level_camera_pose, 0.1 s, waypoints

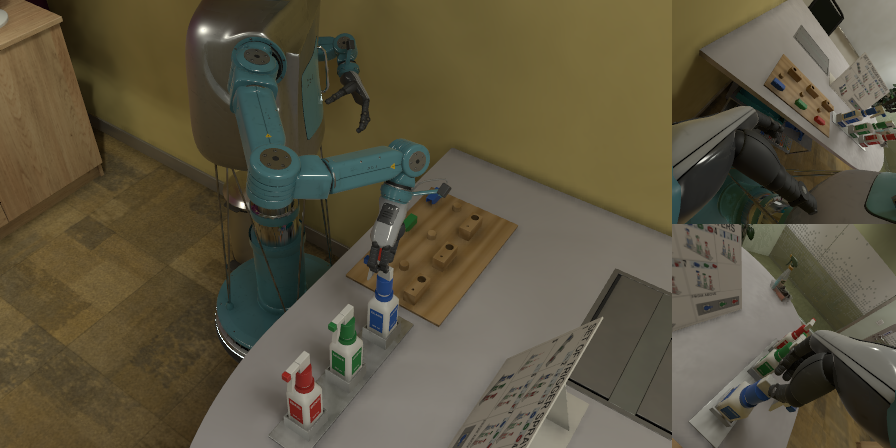R 97 1029 965, 0 100 0, -49 0 -87, 16, tips 15 31 125, 21 62 125, 4 64 125. L 17 1097 1598, -46 22 -86, -77 -58 27, 96, tips 15 12 123, 21 -106 124, 4 -106 125. Base. Camera 1281, -1 69 72, 100 1 0
R524757491500600500451500413016t500500500i500500500m500500500 L504774650454522414423442527096t500500500i500500500m500500500 B500500500

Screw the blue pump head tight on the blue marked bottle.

R524757491500600500508500400023t500496500i500504500m500502500 L504774649454521414423443528096
